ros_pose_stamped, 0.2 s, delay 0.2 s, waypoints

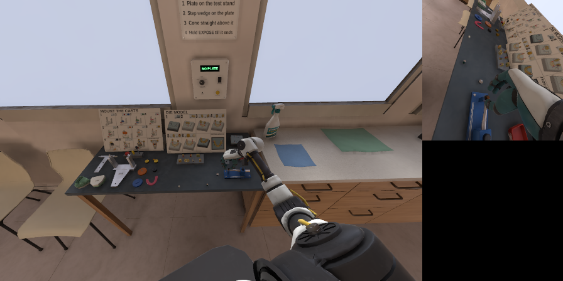R 490 -356 77, 0 0 -100, 73 68 0, 21, tips 15 29 124, 24 65 125, 6 65 125, -10 41 65, -22 39 59. Base. Head -26 41. Camera 67 -43 729, 68 -32 -66, -43 -90 0
pose: {position: {x: 0.4900, y: -0.3557, z: 0.0774}, orientation: {x: -0.401, y: -0.916, z: -0.002, w: 0.001}}
gripper: {position: 0.0207}
thumb: {thumb_x: 0.0150, thumb_y: 0.0290, thumb_z: 0.1244}
index: {index_x: 0.0239, index_y: 0.0650, index_z: 0.1253}
middle: {middle_x: 0.0058, middle_y: 0.0645, middle_z: 0.1251}
ring: {ring_x: -0.0099, ring_y: 0.0409, ring_z: 0.0650}
little: {little_x: -0.0218, little_y: 0.0392, little_z: 0.0594}
base: {forward: 0.0000, left: 0.0000, turn_left: 0.000}
head: {pan: -0.446, tilt: 0.712}

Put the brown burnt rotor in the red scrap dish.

pose: {position: {x: 0.4885, y: -0.3588, z: 0.0623}, orientation: {x: -0.419, y: -0.908, z: 0.001, w: 0.000}}
gripper: {position: 0.0210}
thumb: {thumb_x: 0.0152, thumb_y: 0.0296, thumb_z: 0.1244}
index: {index_x: 0.0239, index_y: 0.0646, index_z: 0.1254}
middle: {middle_x: 0.0057, middle_y: 0.0639, middle_z: 0.1251}
ring: {ring_x: -0.0099, ring_y: 0.0399, ring_z: 0.0660}
little: {little_x: -0.0215, little_y: 0.0390, little_z: 0.0592}
base: {forward: 0.0001, left: -0.0001, turn_left: 0.000}
head: {pan: -0.429, tilt: 0.696}
